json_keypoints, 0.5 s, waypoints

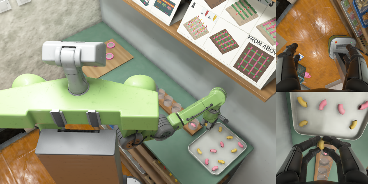R 262 -561 88, 0 -1 -100, -75 66 -1, 4, tips 19 -10 146, 18 10 146, -18 9 146, -18 -11 146. L 316 368 67, 0 0 -100, 0 -100 0, 126, tips 18 74 147, 18 -74 147, -18 -74 147, -18 74 147. Base. Camera -518 -216 1333, 63 3 -78, 2 -100 -1
{"right": {"points": [261.5, -559.3, 207.6, 270.7, -568.9, 87.7, 252.5, -552.9, 87.5], "thumb": [19.1, -10.4, 146.0], "index": [18.4, 9.9, 145.8], "middle": [-18.4, 8.8, 146.1], "ring": [-18.4, -11.5, 146.2]}, "left": {"points": [316.0, 367.8, 186.9, 315.8, 295.1, 66.7, 315.9, 441.2, 67.1], "thumb": [18.4, 74.0, 146.6], "index": [18.4, -74.1, 146.5], "middle": [-18.4, -74.1, 146.5], "ring": [-18.4, 74.1, 146.5]}, "base": [0.0, 0.0, 0.000]}

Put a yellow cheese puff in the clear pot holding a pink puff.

{"right": {"points": [295.4, -488.6, 199.7, 301.4, -496.0, 79.7, 288.5, -480.7, 79.7], "thumb": [18.9, -3.0, 143.1], "index": [18.4, -1.0, 140.9], "middle": [-18.4, -3.6, 140.9], "ring": [-18.4, 0.6, 141.2]}, "left": {"points": [316.2, 368.9, 186.6, 315.9, 295.9, 66.5, 316.0, 442.0, 66.6]}, "base": [-0.1, -0.1, 0.000]}
